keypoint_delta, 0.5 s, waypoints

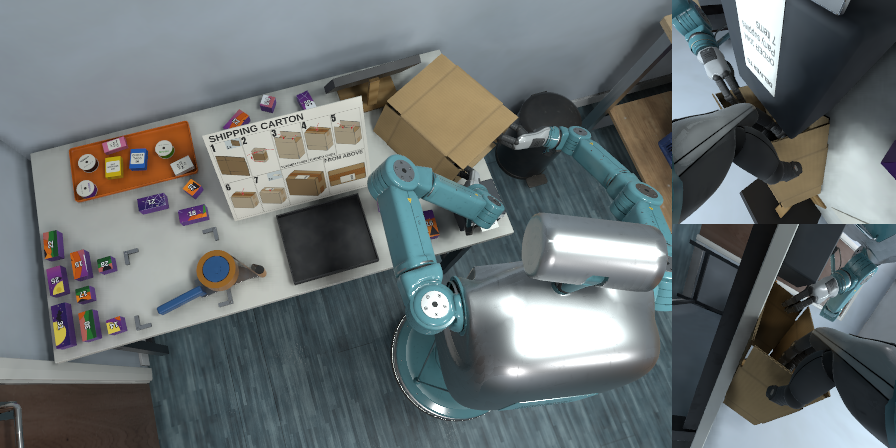R 472 1367 728, -72 17 67, -68 -33 -65, 31, tips 15 24 124, 21 70 126, 4 70 125. L 299 1353 565, -71 49 50, -68 -32 -65, 31, tips 15 -24 124, 21 -70 125, 4 -70 125. Base. Camera 2226, -1 96 30, 100 1 0

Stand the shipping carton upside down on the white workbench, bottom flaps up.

R500500500492496492509505508t500505500i500490500m500492500 L500500500510505509491496491t500493500i500509500m500508500 B500500500
